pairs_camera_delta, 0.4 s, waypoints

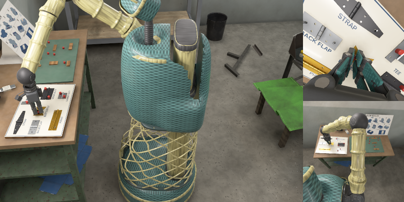R -613 48 1688, 0 74 67, -37 -62 69, 8. Base. Camera 1208, 0 -74 -67

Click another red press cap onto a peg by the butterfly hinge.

position x=+0 y=+5 z=+5 rotation rx=+0.0 ry=+0.1 rz=-0.2 grip=-4 | base forward=+0 left=+0 turn_left=+0.0
